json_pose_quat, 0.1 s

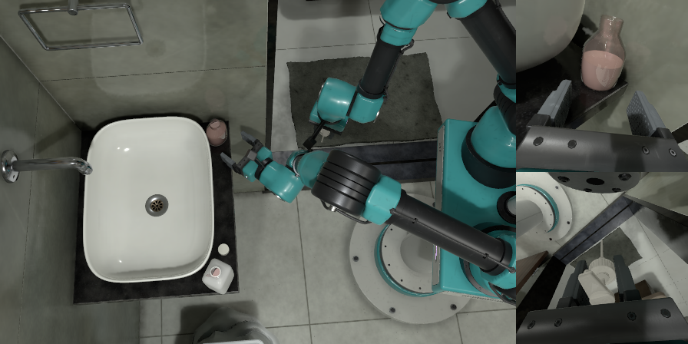R 484 -154 819, 0 0 -100, 97 -26 1, 33. L 730 -78 774, 84 -52 -14, -53 -85 0, 77. Camera 576 433 2077, 6 -32 -94, -99 -15 -1
{"right": {"position": [0.484, -0.154, 0.819], "rotation": [0.003, 0.794, 0.607, 0.001], "gripper": 0.033}, "left": {"position": [0.730, -0.078, 0.774], "rotation": [0.182, 0.725, -0.205, 0.632], "gripper": 0.077}}

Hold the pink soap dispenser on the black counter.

{"right": {"gripper": 0.029}}
